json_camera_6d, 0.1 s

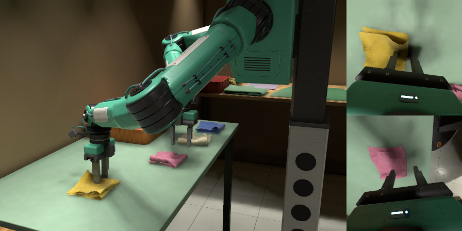R 29 99 1233, 0 97 25, 93 9 -36, 52. L -236 202 1104, -1 98 21, 36 -19 91, 37. Base. Camera 489, -1 -97 -26
{"right": {"position": [0.029, 0.099, 1.233], "rotation": [0.371, -0.235, 0.898, 0.929, 0.090, -0.360], "gripper": 0.052}, "left": {"position": [-0.236, 0.202, 1.104], "rotation": [-0.933, -0.086, 0.350, 0.360, -0.189, 0.913], "gripper": 0.037}, "base": [0.000, 0.000, 0.000]}

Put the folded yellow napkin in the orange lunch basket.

{"right": {"position": [0.028, 0.099, 1.233], "rotation": [0.371, -0.235, 0.898, 0.929, 0.090, -0.360], "gripper": 0.052}, "left": {"position": [-0.238, 0.204, 1.099], "rotation": [-0.933, -0.085, 0.350, 0.360, -0.189, 0.913], "gripper": 0.033}, "base": [0.000, 0.000, 0.000]}
